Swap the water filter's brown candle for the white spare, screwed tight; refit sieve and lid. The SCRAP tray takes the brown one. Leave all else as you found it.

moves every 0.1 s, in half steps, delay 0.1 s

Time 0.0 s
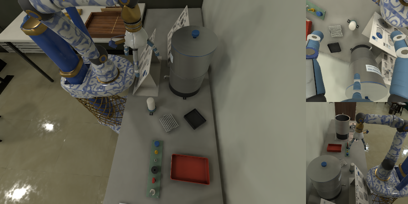C560 R480608366500600500511500599142t500418647i571541647m429541647e400553380

hold
R500494500
R500482500e500482500
R500466500e500464500
R500454500e500456500
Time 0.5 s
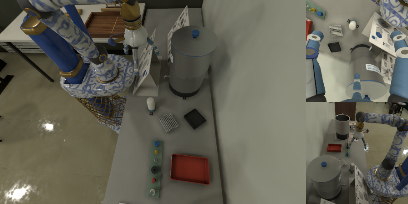C560 R480606366500600500511500599142t500418647i571541647m429541647e400552380

R500450500e500458502
R500454500e500460502
R500460500e500460500
R500460500e500460500
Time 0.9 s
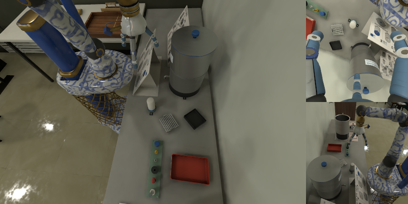C560 R480595366500600500511500599142t500418647i571541647m429541647e400542380

R500468500e500460498
R500484500e500470498
hold
hold
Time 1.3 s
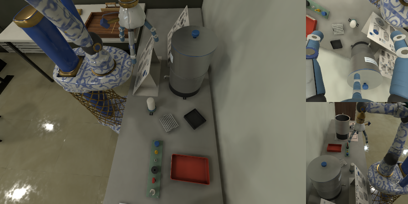C560 R480589366500600500511500599142t500418647i571541647m429541647e400534380

hold
hold
R516500511t500501500i499500500m501500500
R536504522t500507500i494497500m506497500
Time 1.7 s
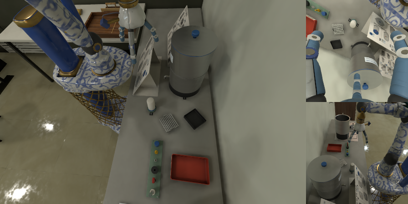C560 R480590366500600500511500599142t500418647i571541647m429541647e400534380

R557506535t500512500i490494500m510494500
R568508545t500511500i491494500m509494500
R569510547500500500500t500509499i491495499m509495499
R564506544t500506500i491495500m509495500
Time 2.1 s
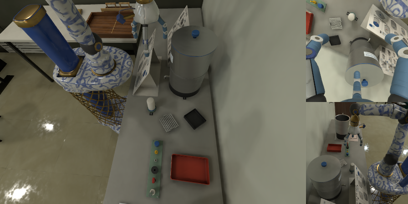C560 R491591373499600500511500599126t500429647i561535647m439535647e412530389

R568504543t500505500i490495500m509495500e598508646
R582508551t500505500i490494500m510494500e600526613
R592516553t500507500i492495500m508495500e598536575
R595516559t500508500i496498500m504498500e590540552
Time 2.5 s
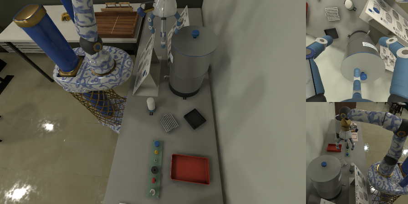C560 R509593385499600500512500599102t500437647i549529647m451529647e434532418

R593514561t500508500i497498500m503498500e584544539
R592512562t500500501i494497500m506497500e578548527
R589510558t500512499i478487496m522487496e576550516
R582508553t500501500i501500500m500500499e568546507
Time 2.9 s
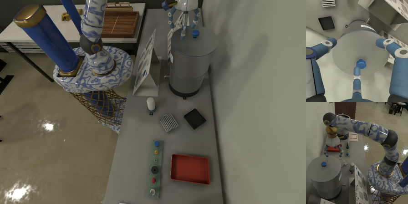C560 R530596399499600499511501599089t500444647i543525647m456525647e454543427

R571508547t500505499i499499500m501499500e559544500
R553506536t500497500i511507501m489507501
R534502523t500499500i506504500
R516498511
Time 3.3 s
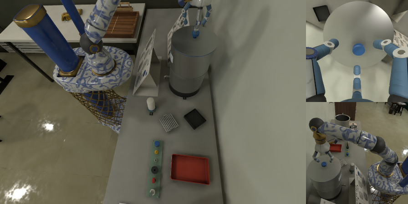C560 R545598408499600499511501599082t500449647i542524647m458524646e468553428

R505498503
Rm499500500
hold
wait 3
R500496500
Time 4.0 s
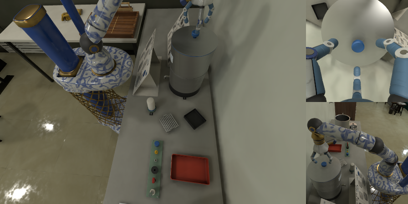C560 R546598409500600500512500599088t500448647i545526646m455526646e469554427

hold
hold
R500504500i500499500m501500500
R503516504t500506500i495497500m506497500
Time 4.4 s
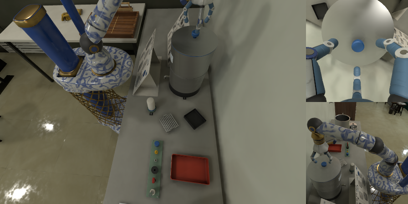C560 R546597409500600500512500599088t500448647i545526646m455526646e469554427

R507530507t500512500i490494500m510494500
R507540507t500512500i489494500m511494500
R505542505t500512500i490494500m510494500
R505540503t500512500i490494500m510494500
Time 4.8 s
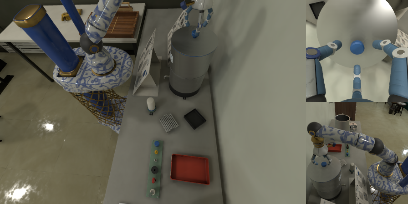C560 R547602410500600500512500599073t500456647i539523647m461523646e470555429

R502534502t500512500i490494500m510494500
R500520500t500513500i490494500m510494500
Rt500513500i490494500m510494500
Rt500506500i490494500m510494500
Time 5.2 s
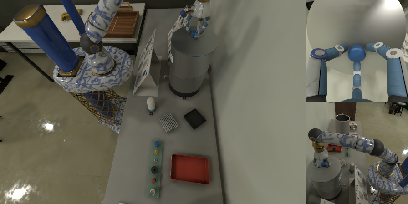C560 R548611410500600500512500599042t500472647i526515647m474515646e470556431

Rt500503498i496498498m503498498
Rt500515492i481489489m518490490
Rt500527484i469482477m530483478
R500494500t500531481i464479472m535480473
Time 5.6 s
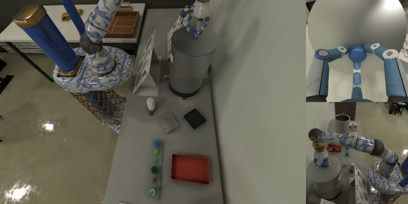C560 R548611410500600500512500599033t500476647i522513647m479512646e470556431

R500476500m535480473
R498456498i465478472e503500493
R491444493
R481446485500502500500
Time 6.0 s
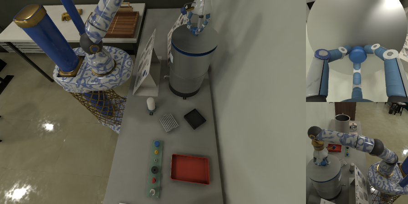C560 R548608410500600500512500599031t500478645i521513646m480512645e470556430

R462462468500506500500
R443484453500510500500
R427492439500512500500
R415496427500514500500e436452495
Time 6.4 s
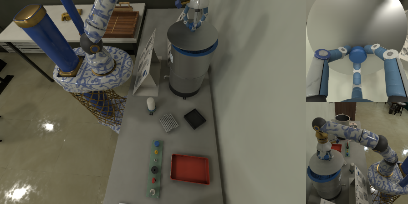C560 R542599405500600500515500599031t500478645i521513646m480512645e463549428

R408496422500514500500e435456489
R408496424498514502500
R408496422498516502500
R410496422498516500500
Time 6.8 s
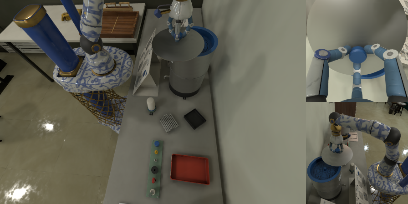C560 R520598387501600500527499596031t500478645i521513646m480512645e448539425

R407496420498516500500e433470463
R408496422498516502500t500528483i465476472m535481473e436476460
R408500422498516502500e433478454
R407506420498516500500e449486472
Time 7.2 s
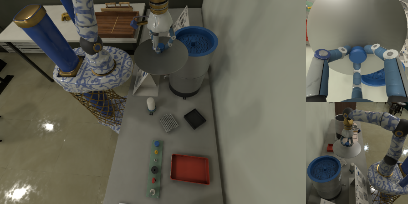C560 R500598370501600500538500592030t500478645i521513646m480512645e433532416

R408514422498518502500e478496500
R410522426498518502500
R414534425498520500500
R417546427498520500500
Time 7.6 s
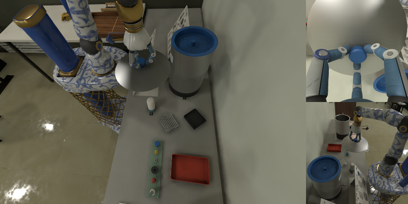C560 R480603353501600501550499587030t500478645i521512646m480512645e425530413

R422560434498520502500
R431572441498522502500
R443586449498522500500
R452596455498522500500
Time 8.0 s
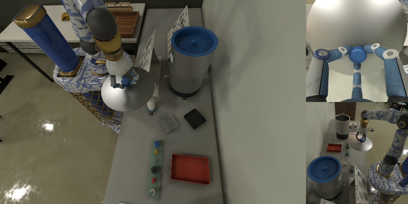C560 R462617339500600501563499578030t500478645i521512646m480512645e421529404

R462600466498520500500e445514404
R473608472496520501500e462522407
R483612481496520501500e476530407
R489614486498518498500e489536409
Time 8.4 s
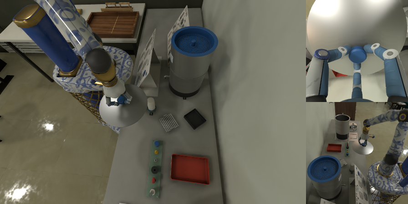C560 R453640331500600501574500567030t500478645i521512646m480512645e409533381

R494616491498516498500e490548402
R499614496498516500500e489562396
R502612498498516500500e491572398
R501616496496516499500e496582401
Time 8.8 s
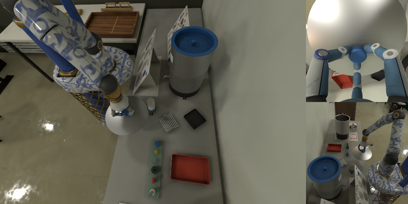C560 R451667330500600501582500558030t500478645i521512646m480512645e406544359

R501614496496514499500e501588413
R502604498498512498500e499592423
R502584498498508500500e490586439
R501564496e486572456
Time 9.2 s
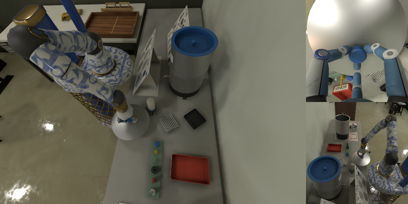C560 R452693330500600501587500549030t500478645i522512646m480512645e405564338

R501542496i465477471m534481475e487552472
R501526496e489534484
R500518498e490526489
R500514498e488522492
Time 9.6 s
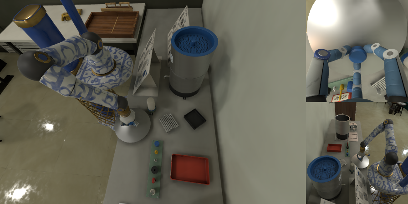C560 R452704329500600500587500548030t500478645i522512646m481512645e402576331

R500506498
hold
hold
Rt500515493i480487489m519489490
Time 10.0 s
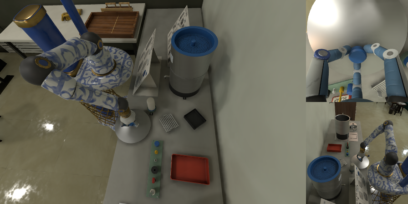C560 R452706329500600500588500548030t500478645i522512646m481512645e401580330

Rt500501500i499500500m501500500e486508498
R500496500t500499500i501500500m499500500
R500492500t500499500i501501500m499501500e482508499
R500474500t500499499i501500499m499501499e479490508
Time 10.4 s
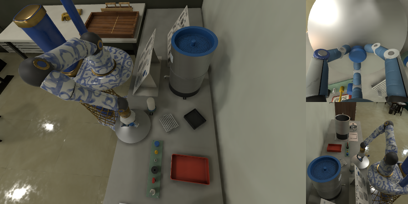C560 R452706329500600500588500548034t500476646i523513646m479513646e399581329

R498450500t500498499i501501499m498501499e483464519
R500422502t500491500i507504500m492504500
R500402502t500485501i512507501m487507501
R498388502t500483501i513508501m485508502
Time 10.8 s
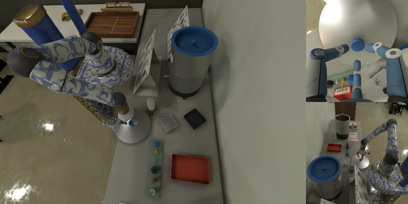C560 R452692329500600499588501548045t500470646i527515646m474515645e395574334

R500378500m489506501
R502378502
R505376505502500500500
R510376511
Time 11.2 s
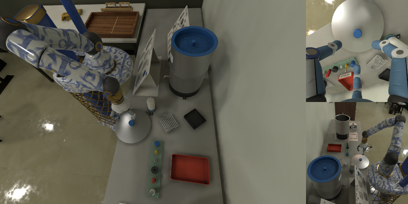C560 R452669329500600499588501548071t500456646i538522647m462522646e388558347

R519378517i501501500
R531380525
R538388532
R547396541
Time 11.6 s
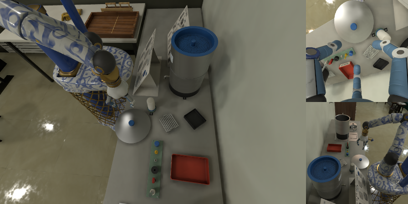C560 R457639334500600499588501548073t500455646i539522647m461522646e386547360

R561404551e530478521
R573416561
R580430568
R587446572
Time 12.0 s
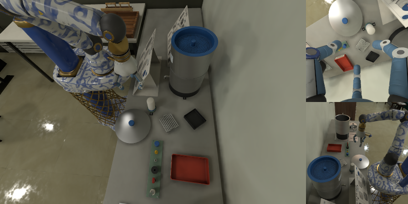C560 R471619346500600499588501548073t500455646i539523647m461522646e392541367

R592460576
R595472579e580484517
R595482579e581490511
R597490581e584498506
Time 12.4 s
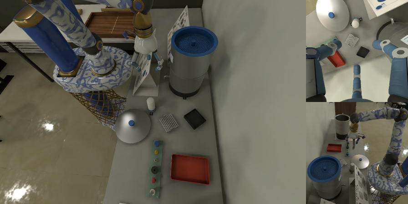C560 R488611360499600499588501548073t500455646i539523647m461522646e409536372

R597496581502500498500
R596498579
R597500579
R597502581
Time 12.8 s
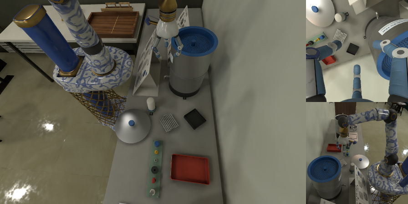C560 R512609381499600500588501548073t500455646i539523647m461522646e429538372

R597502581
R599502581
R594502577
R583502569
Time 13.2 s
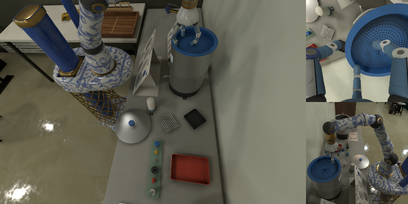C560 R534610398499600500588501548073t500455646i539523647m461522646e453547374

R569504557
R547508537
R528510522
R514506510
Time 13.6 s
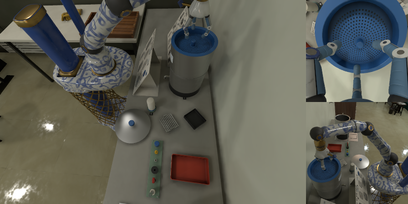C560 R546611410499600499588501548073t500455646i539523647m461522646e470556382

R505502503502500498500
hold
hold
R498518500t500503500i498498500m502499500
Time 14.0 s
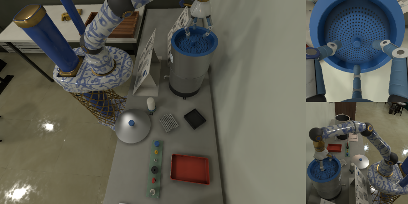C560 R548611410500600500588500548073t500455646i539523647m461522646e471557383

R496536499t500508500i493496500m507496500
R495542497t500512500i490494500m510494500
R496544499t500512500i490494500m510494500
R498542500t500512500i489494500m510494500
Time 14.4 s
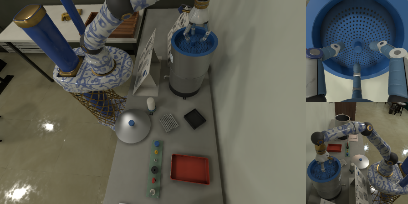C560 R547617410500600500588500548061t500462647i534519647m466519647e471558381

R500536500t500512500i489494500m510494500e502502498
R500520498t500512500i489494500m510494500
Rt500512500i489494500m510494500
Rt500511500i489494500m511494500
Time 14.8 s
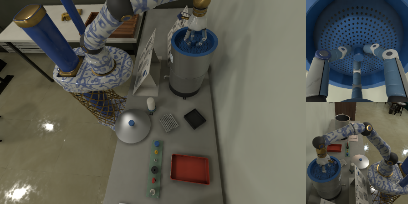C560 R547625410500600500588500548032t500477647i521512647m478513647e471558379

R500500500t500505500i495497500m509495500
Rt500500499i498498499m502499499
Rt500509494i485492491m514493491
R498498500t500518489i475486482m524487483
R498476500t500521488i471485480m527486481
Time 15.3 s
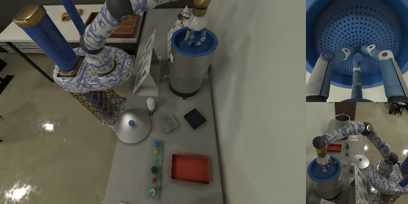C560 R547625410500600500588500548017t500485646i516508647m484508647e471558379

R500452500t500525485i467483474m532483475
R500434500t500526484i465482472m534482473
R495424495t500527482i464480469m536481470
R485438480500504500500t500527481i463479466m537480467
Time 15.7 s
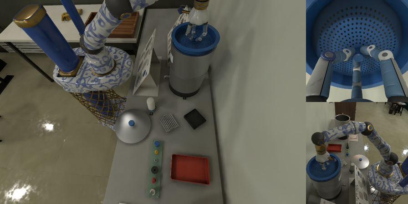C560 R547616410500600500588500548014t500488645i515508646m485508646e470557381

R474460464500506500500
R459480440500510500500
R446494420498514500500
R435498405498516502500e423462464
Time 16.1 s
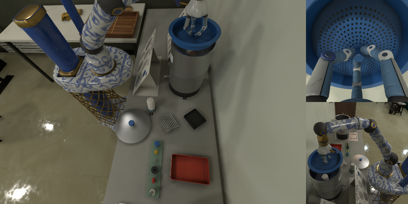C560 R541606402501600500590499544014t500488645i515508646m485508646e463552378

R433498402500516502500e420464471
R432500398500516500500e419470475
R432500398500516502500e424476482
R430498400500516502500
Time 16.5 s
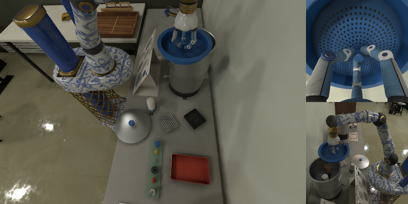C560 R526607380501600500595499532014t500488645i515508646m485508646e445544370

R432498400500516502500
R430498398498518502500
R432500398498518500500
R432498400498516500500
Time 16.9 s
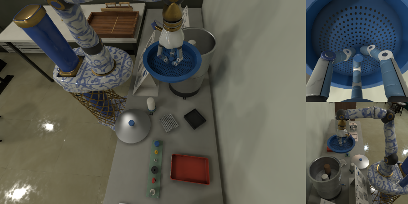C560 R511606357500600500598500520014t500488645i515508646m485508646e430540368

R430498398500516502500t500526482i462480466e461498494
R432500400500518502500
R432500398498518502500
R430498398498516500500
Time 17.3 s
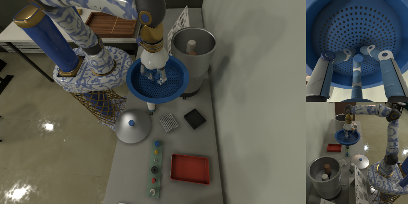C560 R495606335500600501600499506014t500488645i514508646m485508646e420540366

R430498398500516500500
R432500398498518500500e481516473
R434506400498518500500e485518470
R432512400498520502500e483526462
